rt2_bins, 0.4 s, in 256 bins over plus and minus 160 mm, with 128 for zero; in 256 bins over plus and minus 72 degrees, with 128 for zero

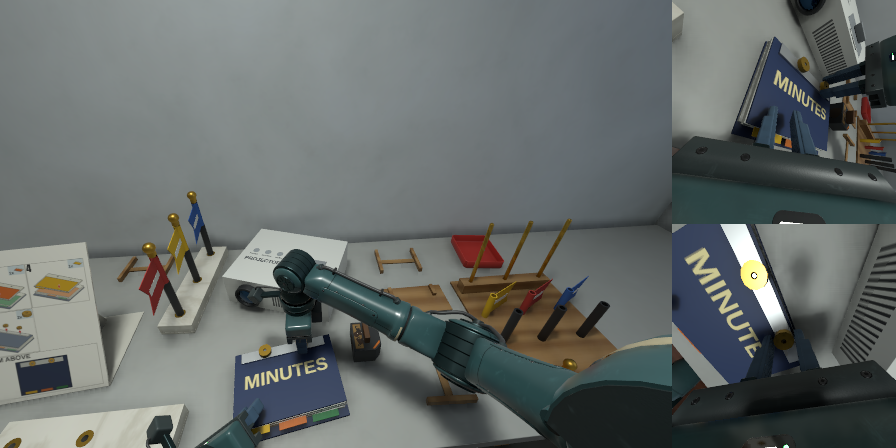R 479 -99 49, 1 1 -100, 96 -28 1, 29. L 376 26 50, 68 -46 -57, -5 -81 59, 19. Base. Head -22 34. Camera 111 -33 604, 77 -31 -56, -37 -93 0

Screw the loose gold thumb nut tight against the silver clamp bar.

0 128 128 128 128 128 139 171 128 128 128 128 128 128 207 128 128 128 128 128
